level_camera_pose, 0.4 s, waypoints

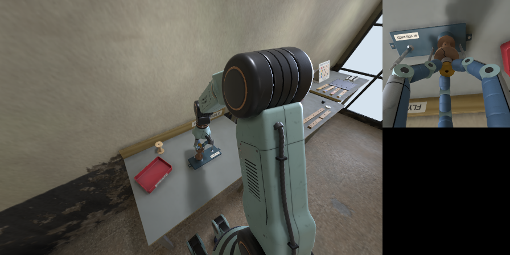R 51 569 466, -1 100 0, -100 -1 7, 18, tips 0 -16 146, 15 9 144, -16 7 145. Base. Head -32 43. Camera 735, 0 68 73, 100 0 0
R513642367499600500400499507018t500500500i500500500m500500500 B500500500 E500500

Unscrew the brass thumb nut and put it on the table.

R513642367499600501425500433003t500515492i486490491m518494491
